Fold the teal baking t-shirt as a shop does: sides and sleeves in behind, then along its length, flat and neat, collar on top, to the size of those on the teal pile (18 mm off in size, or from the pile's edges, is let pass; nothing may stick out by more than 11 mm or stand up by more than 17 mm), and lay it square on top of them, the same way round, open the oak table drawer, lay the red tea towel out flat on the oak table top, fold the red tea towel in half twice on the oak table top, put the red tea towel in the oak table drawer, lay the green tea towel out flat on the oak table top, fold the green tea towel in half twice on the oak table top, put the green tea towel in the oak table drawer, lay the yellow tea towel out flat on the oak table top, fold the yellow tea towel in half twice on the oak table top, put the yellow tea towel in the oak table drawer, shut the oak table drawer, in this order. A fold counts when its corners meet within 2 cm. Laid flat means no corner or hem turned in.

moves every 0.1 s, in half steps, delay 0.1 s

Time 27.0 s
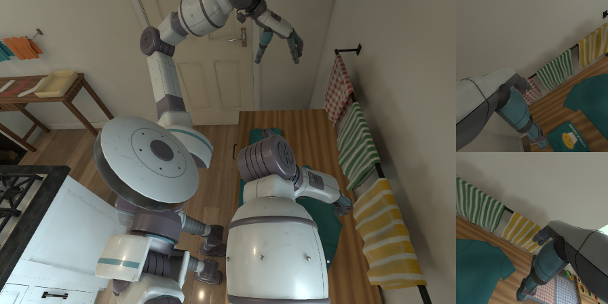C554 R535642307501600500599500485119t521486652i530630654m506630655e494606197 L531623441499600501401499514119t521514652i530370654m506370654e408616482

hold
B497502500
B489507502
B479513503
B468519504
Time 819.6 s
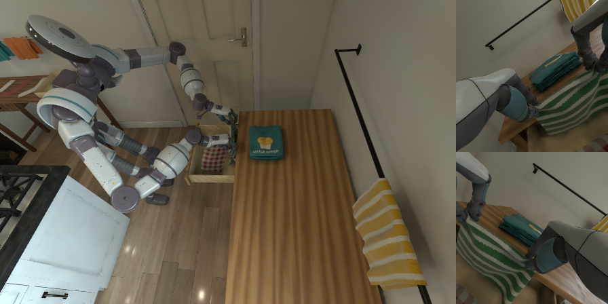C554 R472764446542591501591458503000t523545655i531564655m506565655e355721353 L474766498541591491411542519000t522455654i533435656m506435655e386699612

hold
hold
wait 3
R492502502 L492504502
R482506503 L482508503
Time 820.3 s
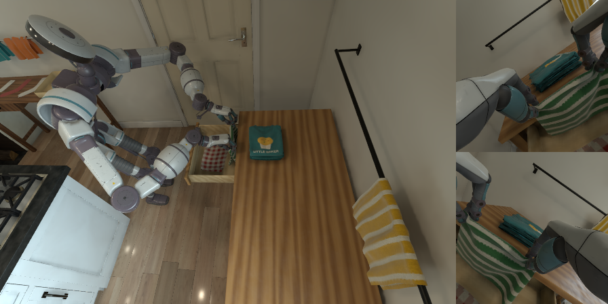C554 R472764447542591501591458503000t523545655i531564655m506565655e354721352 L473766498541591491411542519000t522455654i533435656m506435655e386699613

R470510502 L472512503
R463510502e481504488 L465512503e489506510
R458512502e481504488 L462512504e489504510
R457510503e480506490 L460510503e488506511
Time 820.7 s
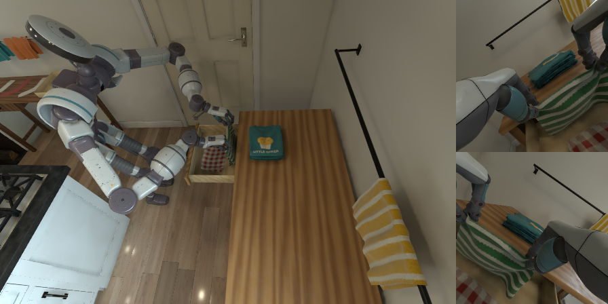C554 R466766447542591501591458503000t523545655i531564655m506565655e351722351 L467768499541591491411542519000t522455654i533435656m506435655e384701614

R459512505e479506491 L460514503e486508510
R459512505e479506491 L460514503e486510510
R460514503e479508491 L462516504e486510510
R460516503e481510493 L462516504e486512510
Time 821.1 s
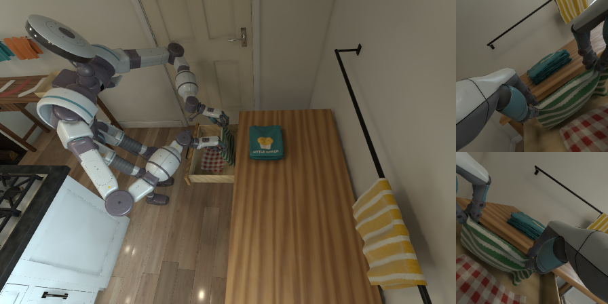C554 R455769448542591501591458503000t523545655i531564655m506565655e346724348 L457772500541591491411542519000t522455654i533435656m506435655e380703617

R465516503e483508494 L466516504e488510507
R472516503e483508496 L470516502
R480514501e488506497 L480512501
R484510502e492504497 L486508500
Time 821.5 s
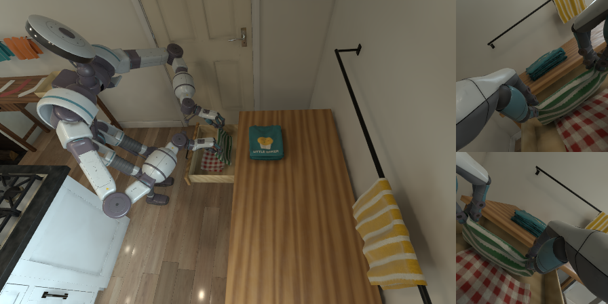C554 R450772449542591501591458503000t523545655i531564655m506565655e343725347 L451774500541591491411542519000t522455654i533435656m506435655e378705618

L493506500
R498500499
hold
hold
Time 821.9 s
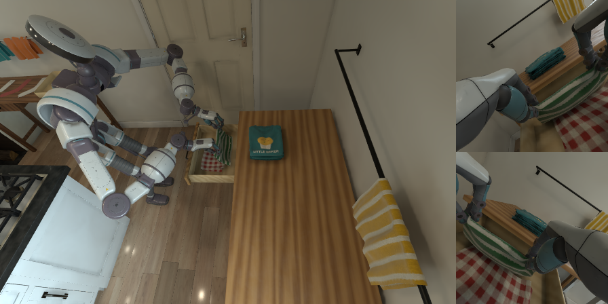C554 R448773448542591501591458503000t523545655i531564655m506565655e342726347 L450775500541591491411542519000t522455654i533435656m506435655e378705619

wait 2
R499500502 L497500501
R492504502 L492506502
R484510502 L484512502
R476518501501500503500 L476518501501500503500
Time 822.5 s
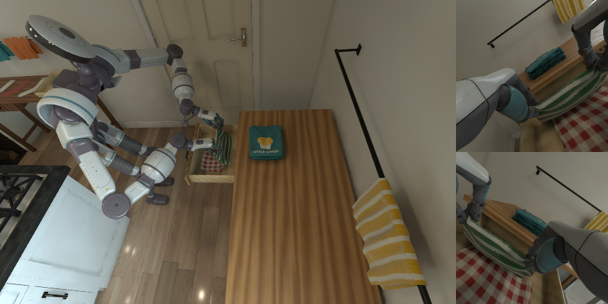C554 R447773449542591501591458503000t523545655i531564655m506565655e341726347 L449776500541591491411542519000t522455654i533435656m506435655e377706619

R470522502 L470522502
R467526503500500504500 L469528504501500503500
R469528504500500504500e491506499 L469530504501500506500
R472530503500500507500e491504499 L472530503501500506500e497506498
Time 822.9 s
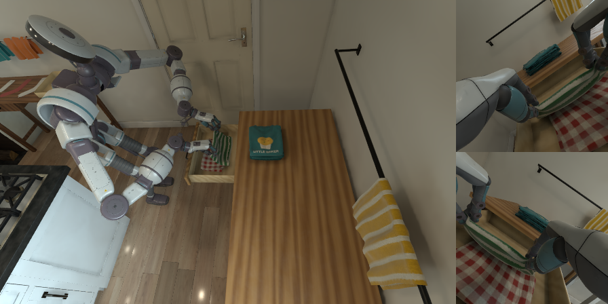C554 R440779449540592501592460504000t523545655i531564655m506565655e338728346 L442781501539592491410540519000t522455654i533435656m506435655e374709620

R473530502500500507500e490506501 L473532502501500506500
R473532502500500507500e493506500 L476534501502500508500
R475534503499500509500e496506502 L477536502502500511500
R482528503500500512500 L483532501502500511500
